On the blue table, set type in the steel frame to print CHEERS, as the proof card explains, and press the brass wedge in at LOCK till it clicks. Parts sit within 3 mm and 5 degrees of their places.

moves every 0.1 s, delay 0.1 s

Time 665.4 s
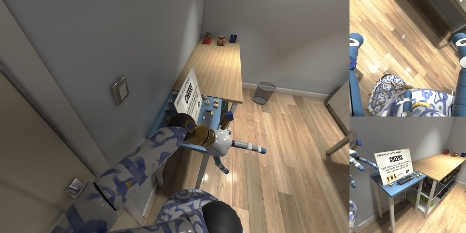C544 R553610321579561510512500401142t500418647i571541647m429541647e456578249 E485544

hold
R500499500t500506500i495497500m505497500
R500498500t500512500i490494500m510494500
R500498500t500511500i490494500m510494500
Rt500509499i491495499m509495499
Rt500506500i491495500m509495500
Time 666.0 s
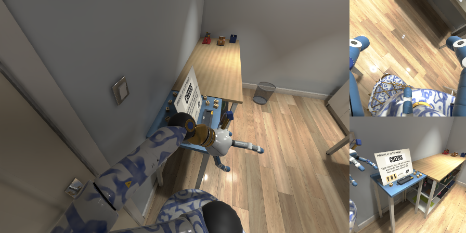C544 R553610321579561510512500401121t500431647i559534647m441534647e456578249 E485544

Rt500505500i490495500m510495500
Rt500506500i490494500m510494500
Rt500507500i490494500m510494500 B500499501
Rt500508500i490494500m510494500 B501494502
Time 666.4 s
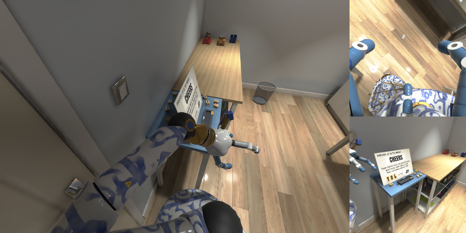C544 R553610321579561510512500401098t500439647i548528647m452528647e456578249 E485544

Rt500508500i490494500m510494500 B502487505
Rt500508500i490494500m510494500 B502479508
Rt500508500i490494500m510494500 B503472511
Rt500509500i490495500m510495500 B504465514
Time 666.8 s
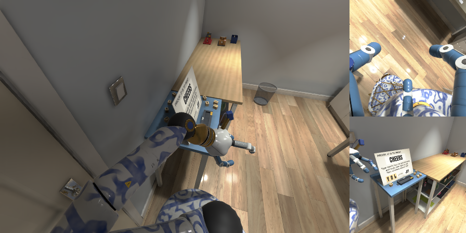C544 R553609321579561510512500401074t500449647i536521647m464521647e456578249 E485544

Rt500510500i495497500m505497500 B505459516
Rt500512500i496498500m504498500 B506453518
Rt500512500 B507448520
Rt500506499i490494497m510494497 B507444522
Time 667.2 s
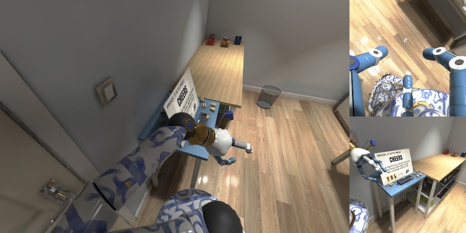C544 R553610321579561510512500401056t500462647i530518647m470518647e456578249 E485544

Rt500501500i499499500m501499500 B507439524
Rt500501500 B508436525
B509434525
Rt500502500 B509434526
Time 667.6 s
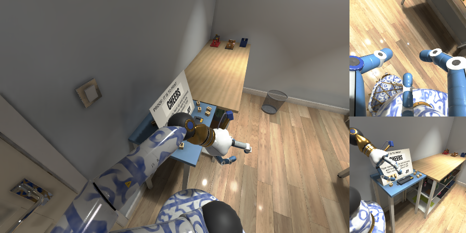C544 R553610321579561510512500401050t500465647i528516647m472516647e459578250 E485544

R500499500m499501500 B508433526
B508434526
B508436525
B508438524
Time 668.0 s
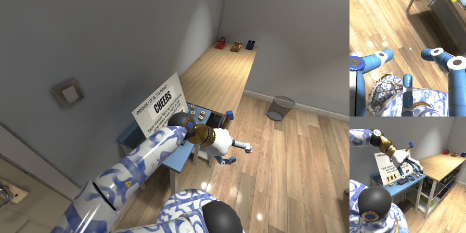C544 R553609321579561510512500401051t500466647i529516647m471517647e459577250 E485544

B508443522
B507446521
B506450520
B505457517
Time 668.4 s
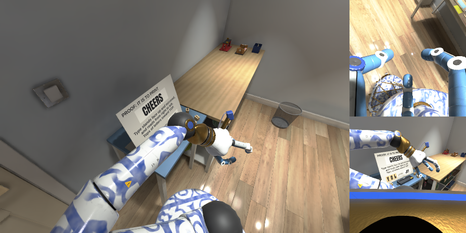C544 R553609321579561510512500401051t500466647i529516647m471517647e458577249 E485544

B505462515
B504469512
B503476509
B502483506
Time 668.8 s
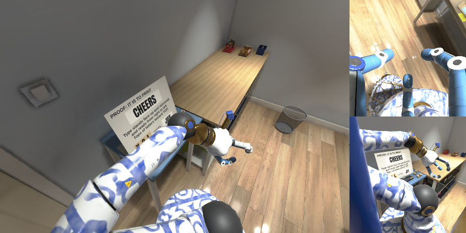C544 R553609321579561510512500401051t500466647i529516647m471517647e456577249 E485544

B501490504
B501496502
B506496502
B513491505
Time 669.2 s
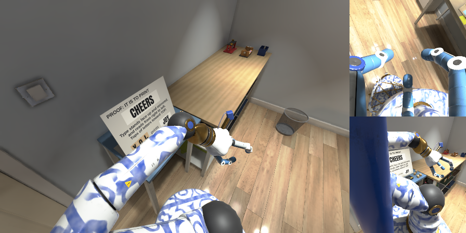C544 R553609321579561510512500401051t500466647i529516647m471517647e456577250 E485544

B521485508
B527480510
B534476513
B539473515
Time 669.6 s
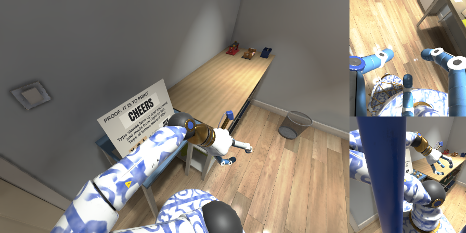C544 R553609321579561510512500401051t500466647i529516647m471517647e457577251 E485544

B544469517
B545468517
B547467518
B549465519
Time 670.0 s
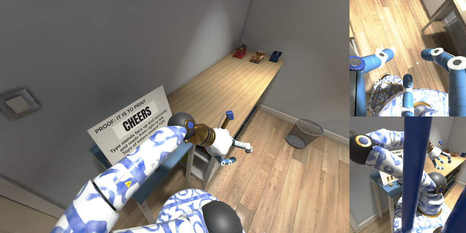C544 R553609321579561510512500401051t500466647i529516647m471517647e457577252 E485544

B547466518
B545468517
B541471516
B537474515
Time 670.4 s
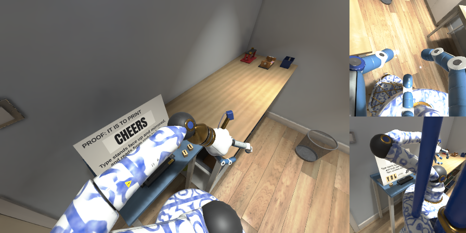C544 R553609321579561510512500401051t500466647i529516647m471517647e456577249 E485544

B532477512
B525481509
B519486507
B511492505
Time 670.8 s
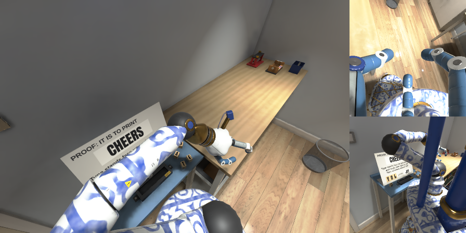C544 R553609321579561510512500401051t500466647i529516647m471517647e455577249 E485544

hold
hold
hold
hold
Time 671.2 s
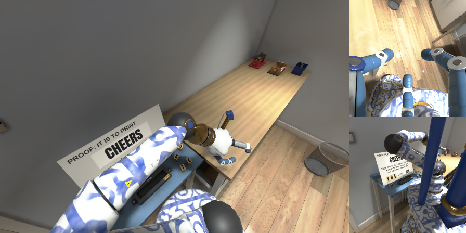C544 R553609321579561510512500401051t500466647i529516647m471517647e456577249 E485544

E504504
E523520
E551544
E574564
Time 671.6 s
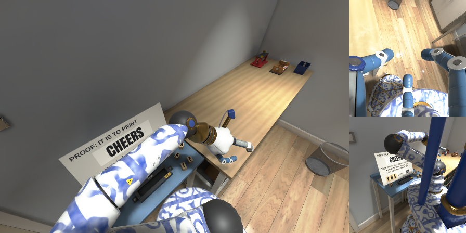C547 R557609319579561506507500400051t500466647i529516647m471517647e457577252 E488547

E578567
E558550
hold
hold
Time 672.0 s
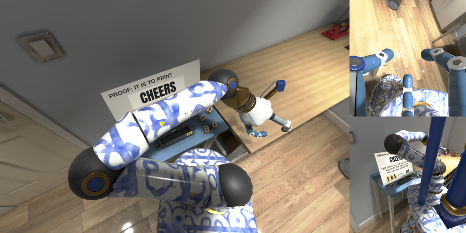C561 R580604302577561483478500402051t500466647i529516647m471517647e465572267 E505561

hold
hold
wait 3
R499500500
R497501502497498502500
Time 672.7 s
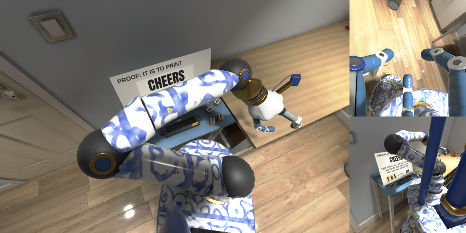C562 R582604300577561480475500403051t500466647i529516647m471517647e465572268 E507563

R493502504494496506500e503493498
R489503506491494509500e505490497
R483504508487491512500e507487495
R477504509483487516500e510483494
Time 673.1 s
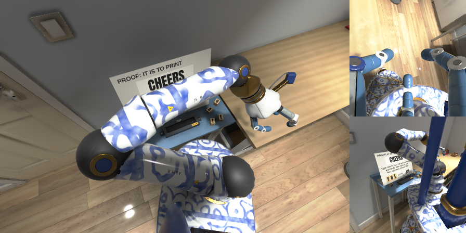C562 R576605302571567479486484402051t500466647i529516647m471517647e467568266 E507563

R472504510480484520500e513479493
R466502510478481523500e516476492
R460499509476477527500e519474492
R454495507473473531500e522472493
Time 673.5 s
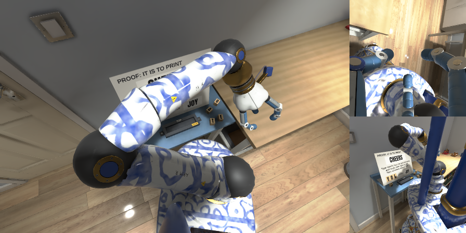C562 R563607306556578473517457411051t500466647i529516647m471517647e473559263 E507563

R450490505472469533500e526471493
R445483501472464537500e530469492
R450476497474461540500e536467493
R466473499480459543500e548462495
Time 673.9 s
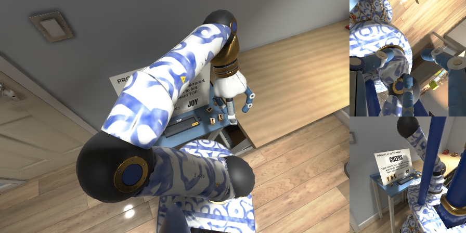C562 R540601306531587461576453456051t500466647i529517647m471517647e485547258 E507563

R489474506491458541500e558461494
R500474513501458534500e560466488
R500473519507460524500e553476485
R497474522510462518500e548482489
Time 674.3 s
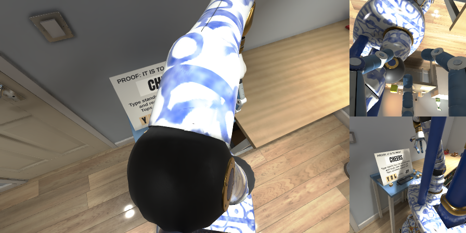C562 R533589310508593465598499519051t500466647i529516647m471517647e509533253 E507563

R496477525509463516500e546486495
R496480527508464515500e544488504
R495484529507465514500e540491511
R493489530506466512500e535494518
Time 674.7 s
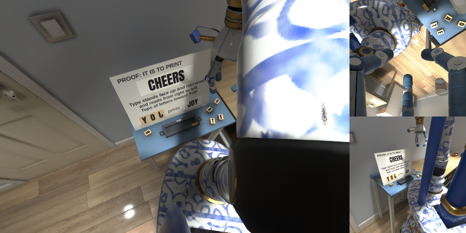C562 R531579323499598481566515574051t500466647i529516647m471517647e528528254 E507563

R490493532505467510500e529496523
R487497533504468509500e523498528
R484500532504470507500e516500529
R481503530503472506500
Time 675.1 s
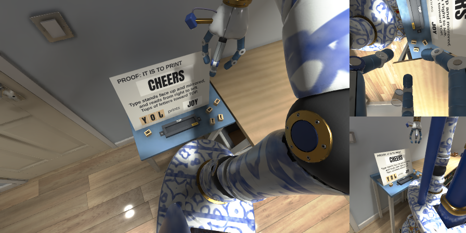C562 R525577337494599485522516596051t500466647i529516647m471517647e538527266 E507563

R479506528503474505500
R478509527502476503500
R477509524502477502500e493505526
R476509521502479501500e488505521
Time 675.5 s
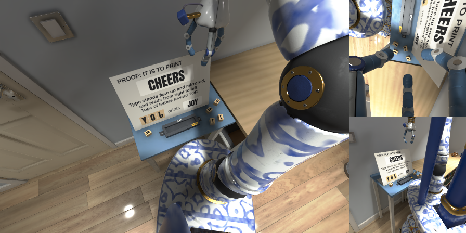C562 R516580349494599485484514598051t500466647i529516647m471517647e538529279 E507563

R476509516502481500500e488505517
R479509514502484500500e489505515
R481508512502486500500e489505512
R483506509502488499500e490504509
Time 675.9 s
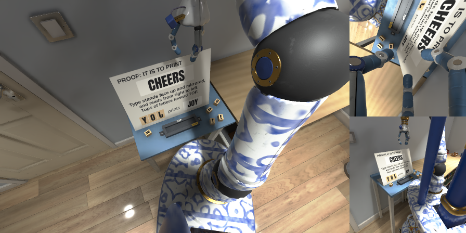C562 R506584355498599487459511591051t500466647i529516647m471517647e533531286 E507563

R487505506501491499500e492503506
R492503504501494500500
R496502502
hold
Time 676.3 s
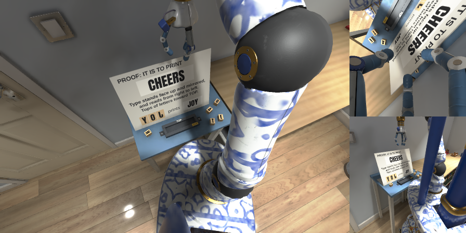C562 R502586357500599488451511586051t500466647i529516647m471517647e531532289 E507563

R499500500500500500500
hold
hold
R497500502502495502500
